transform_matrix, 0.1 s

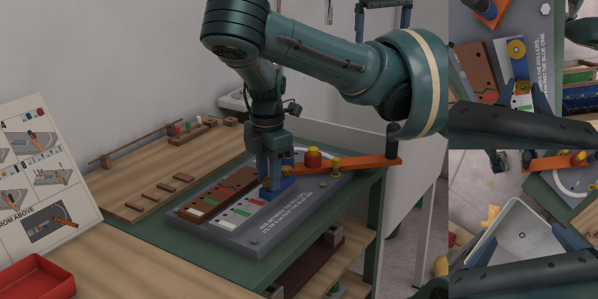R 481 2 264, 0 0 -100, 0 100 0, 110. L 235 385 55, 0 -1 -100, -97 -26 0, 34. Base. Camera -681 700 581, 88 -21 -42, -26 -97 -5
right matrix: -1.000 0.000 0.000 0.481 0.000 1.000 0.001 0.002 0.000 0.001 -1.000 0.264; gripper: 0.110
left matrix: 0.259 -0.966 0.001 0.235 -0.966 -0.259 -0.012 0.385 0.011 0.002 -1.000 0.055; gripper: 0.034
base: 0.000 0.000 0.000

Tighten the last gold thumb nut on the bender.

right matrix: -1.000 0.000 0.000 0.481 0.000 1.000 0.001 0.001 0.000 0.001 -1.000 0.264
left matrix: 0.453 -0.892 0.003 0.235 -0.891 -0.453 -0.012 0.385 0.012 0.003 -1.000 0.055
